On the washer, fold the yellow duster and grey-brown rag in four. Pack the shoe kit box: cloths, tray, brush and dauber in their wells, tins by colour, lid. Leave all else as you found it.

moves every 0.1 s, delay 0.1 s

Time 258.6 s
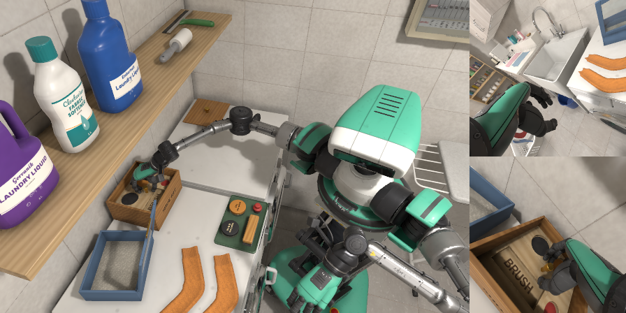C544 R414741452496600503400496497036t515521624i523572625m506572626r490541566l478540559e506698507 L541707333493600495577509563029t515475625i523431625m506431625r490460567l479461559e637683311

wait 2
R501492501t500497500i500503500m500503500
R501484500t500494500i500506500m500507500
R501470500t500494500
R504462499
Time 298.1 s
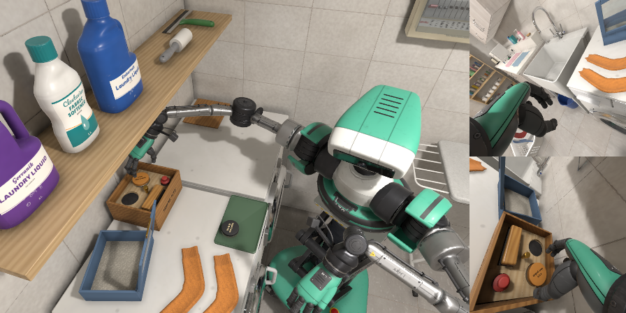C544 R415721464490599508435500424080t515499624i524594625m506594625r490541565l479539559e508689509 L541708333493600495578509563029t515475625i523431625m506431625r490460567l479461559e637684311

R566501481500493499500
R568503479500493499500
R568505478500492498500
R565508475500492498500e520518517
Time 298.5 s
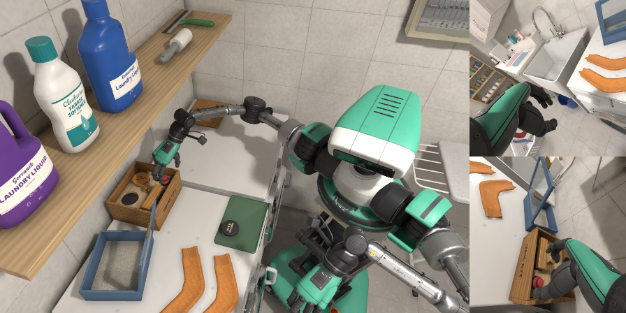C544 R441721456488599507442499419080t515499624i524594625m506594625r490541566l479539559e519697523 L541707333493600495577509563029t515475625i523431625m506431625r490460567l479461559e637684311

R560513471500493498500 Le501498500
R555520466500493499500
R552523462500493499500
R551526461500493499500
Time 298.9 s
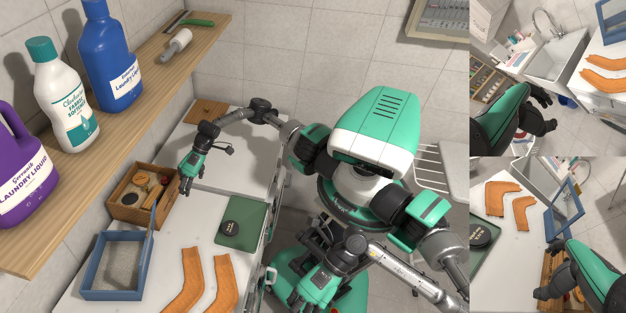C544 R464727444488599507450500413080t515499624i524594625m506594625r490541566l479539559e526702529 L541707333493600495577509563029t515475625i523431625m506431625r490460567l479461559e637683311

R550526460499493499500
R550526460499493499500
R549525461499494499500
R543521466500495499500
